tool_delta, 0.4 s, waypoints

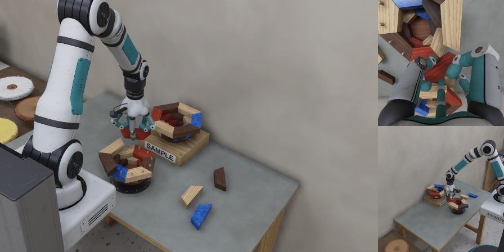R -122 897 1219, 0 100 0, 7 0 100, 42, tips 0 -26 152, 26 -8 108, 18 25 150, -18 25 150, -25 -9 108. Base. Camera 1048, 5 58 82, 100 -8 0

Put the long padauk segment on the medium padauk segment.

R496493523500500501485t500504499i500500501m500498499r501497499l500500500 B500499500
